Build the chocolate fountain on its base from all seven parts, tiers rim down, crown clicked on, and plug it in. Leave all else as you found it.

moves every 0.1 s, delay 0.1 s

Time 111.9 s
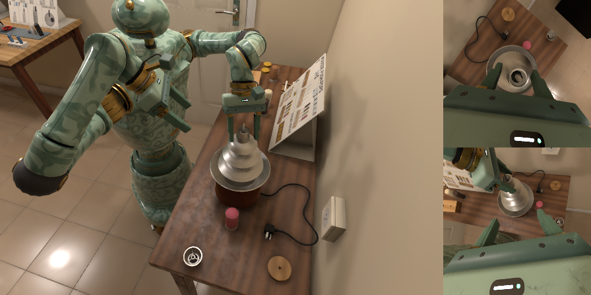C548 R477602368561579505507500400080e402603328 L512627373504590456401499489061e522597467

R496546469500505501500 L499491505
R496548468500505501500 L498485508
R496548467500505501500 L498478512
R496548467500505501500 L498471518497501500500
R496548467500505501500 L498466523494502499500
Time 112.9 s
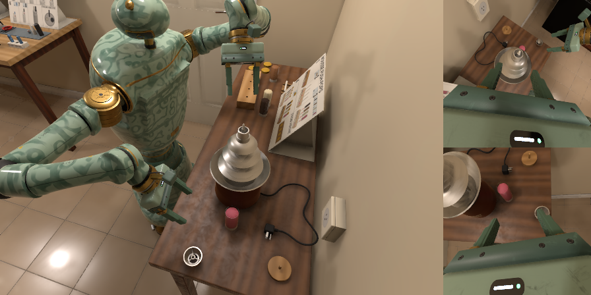C548 R473654333558581495490501400080e370617334 L512600395503577437400499494061e530589488

R497548466500505501500 L499485540487504499500
R498545469500504501500 L499491531491503499500
R498539473500504501500 L499495521494502500500
R497528479499504500500 L499498510
R499518486 L500500504
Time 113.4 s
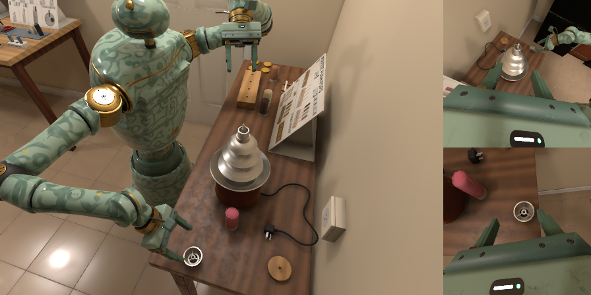C548 R472678317556582491483501401080e370618334 L512593411501564423400500499061e536596508

R500509493500501500500
hold
hold
hold
R503504500
R508510499499500500500
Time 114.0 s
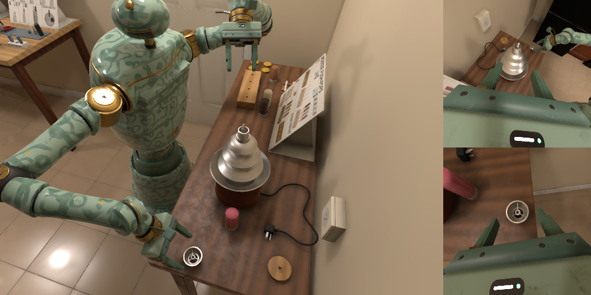C548 R471681315556582490481501402080e371619334 L512594411501564423400500499061e537597509

R511515498
R513517498
R510514498
R507510499
R503505500
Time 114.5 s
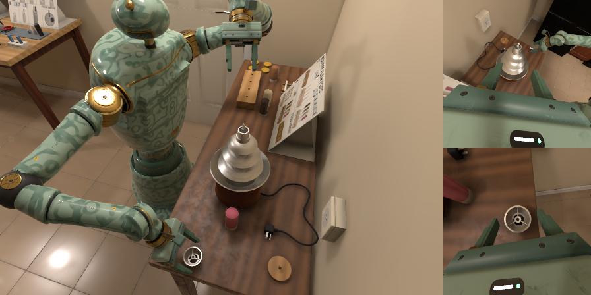C548 R477689314556582490481500402080e377623331 L512594411501564424400500499061e537597509

hold
hold
R500499500
R500499500500500500460
R500499500500500500460
R500499500500500500460
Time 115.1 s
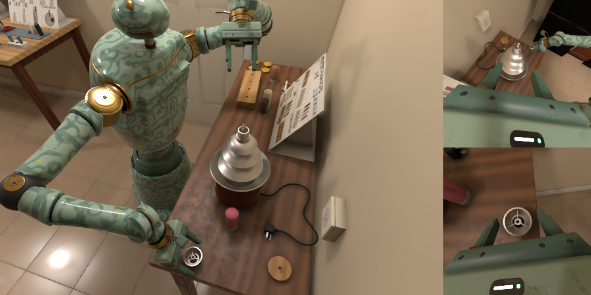C548 R478690313556582489481500402075e378624331 L512594411501564423400500499061e537597509

R500500500500500500490
R500499501500500500490
R499495501500500500490
R500489501
R501480503
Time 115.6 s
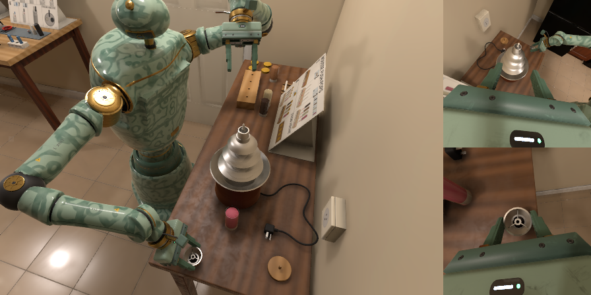C548 R478689314556582489481500402054e378624331 L512594411501564424400500499061e537597509

R503471507
R507463513500499500500
R511457520500498500500
R515453526500497500500
R518451530500497500500e517494493
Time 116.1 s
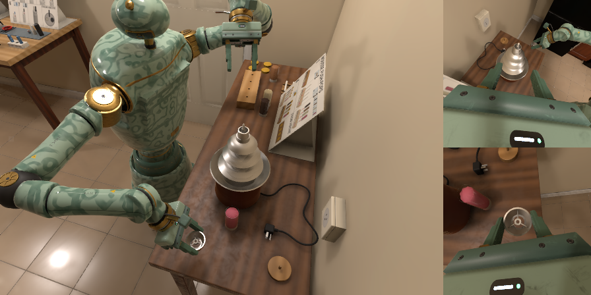C548 R481671320556582490483500401054e378622331 L512594411501564423400500499061e537597509

R519450532500497500500e521493493
R519449532500497500500e528494493
R518451532500497500500e531494493 Le501503498
R518451532500497500500
R519451532500497500500
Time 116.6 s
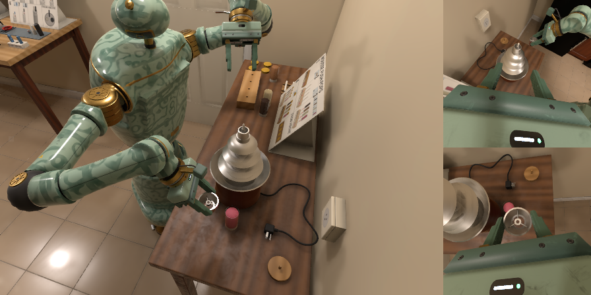C548 R491644337557582493488500401054e390619327 L512594411501564423400500499061e537597508

R519450532501497500500
R518450532500497500500
R518450532500497500500
R519451532500497500500
R519453533500497499500
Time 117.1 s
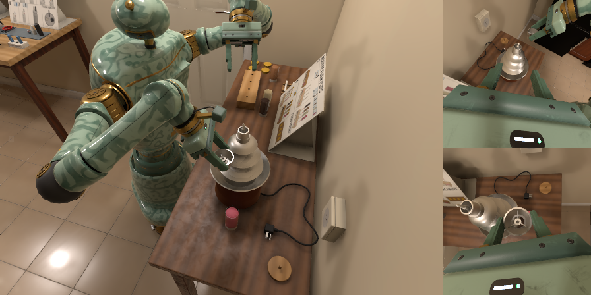C548 R501618354556583497494500400054e411609327 L512594411501564424400500499061e537598508

R521461536500497499500
R522470538500497499500
R521485536
R517498531500498499500
R511508520
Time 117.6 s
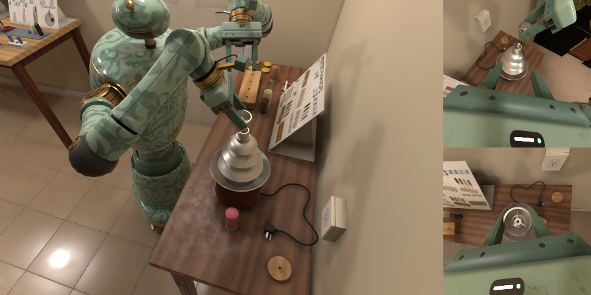C548 R513603373557582499498500400054e431595335 L512594411501564423400500499061e537598508

R506514511
R502514504
R500510501
hold
hold
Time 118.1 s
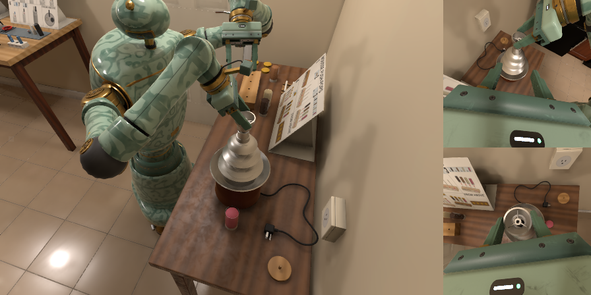C548 R515609377557582500499500400054e435598335 L512594411501564423400500499061e537598508

R499499501
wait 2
R499500500
R500502501499500501500
R500504501
R499504501500500500500
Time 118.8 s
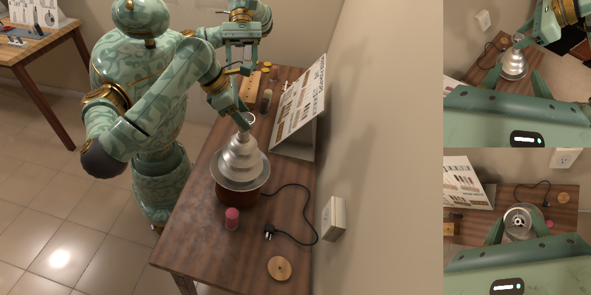C548 R515610377556583499499499400054e435598335 L512594411501564423400500499061e537598508

R499505500
R499505500
R500505500
R500505500
R499506500
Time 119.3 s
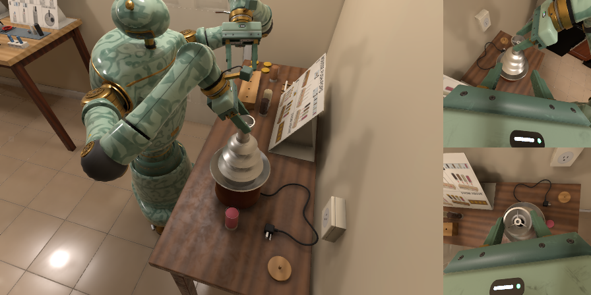C548 R515613377557582499499500400054e435600335 L512594411501564423400500499061e537598508

R499505500
R499506501
R500507501
R500507501
hold
R500500500
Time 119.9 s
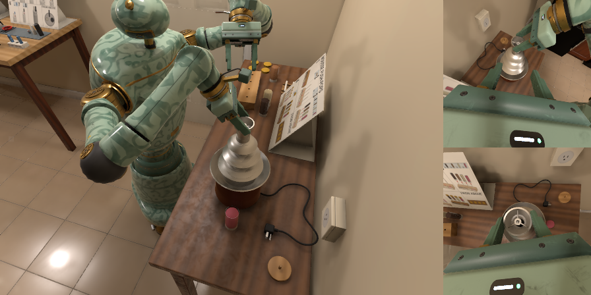C548 R515614377558582499499499400054e434601334 L512594411501564423400500499061e537598508

R500500500500500501500
hold
hold
hold
hold
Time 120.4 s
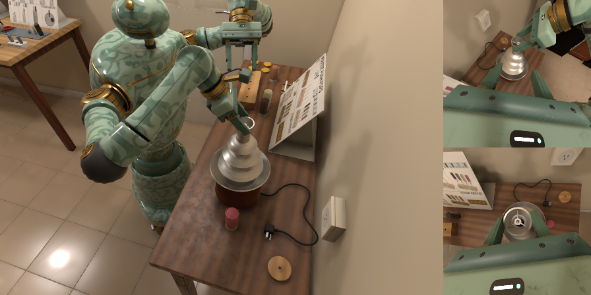C548 R515614377557582499499500400054e434601334 L512594411501564423400500499061e537598508

R500500501500500500522
hold
hold
hold
R498498500
R496494500
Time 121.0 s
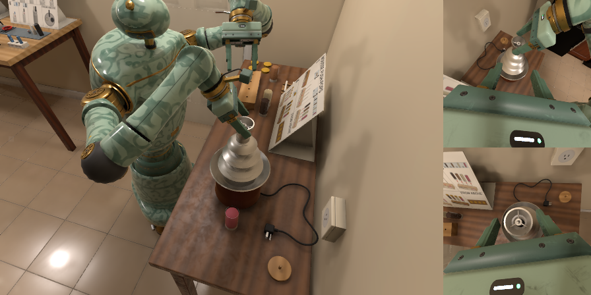C548 R515614377557582499499500400076e435601334 L512594411501564423400500499061e537598508

R492489501
R488484501
R482481504
R474482508
R468486512
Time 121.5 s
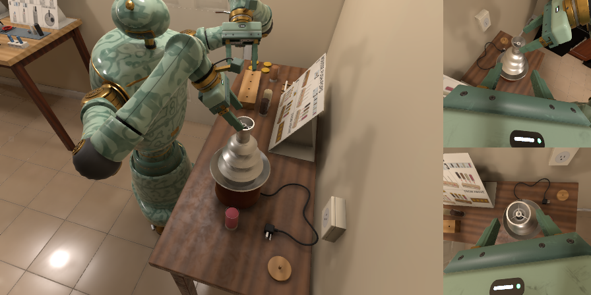C548 R509607378557582499499500400076e432597334 L512594411501564423400500499061e537598508

R465491515500500501500
R468496516
R476499513
R485500509
R492500504
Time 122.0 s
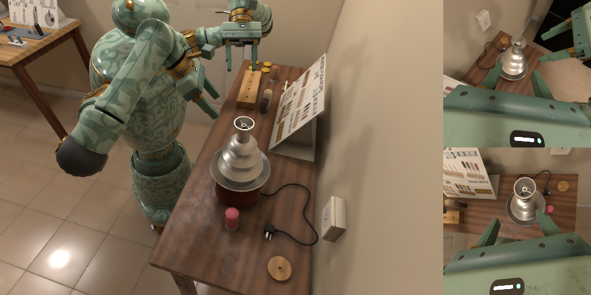C548 R494604385557582499499499400076e426594333 L512594411501564423400500499061e537598508

hold
hold
hold
R500500501 B500499500
B500496502
B500491505
